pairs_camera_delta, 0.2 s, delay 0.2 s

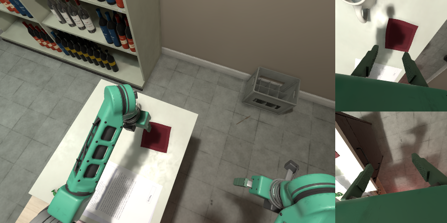R 278 250 522, 0 36 93, 93 35 -14, 104. L -109 64 663, 9 39 92, 96 21 -18, 63. Base. Head 22 69. Camera 1605, 0 -36 -93

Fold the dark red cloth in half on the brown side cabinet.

R: position x=+1 y=-1 z=+1 rotation rx=+0.1 ry=+0.1 rz=+0.0 | L: position x=-8 y=+5 z=+0 rotation rx=+0.2 ry=+0.2 rz=-0.6 grip=-33 | base forward=+0 left=+0 turn_left=+0.0
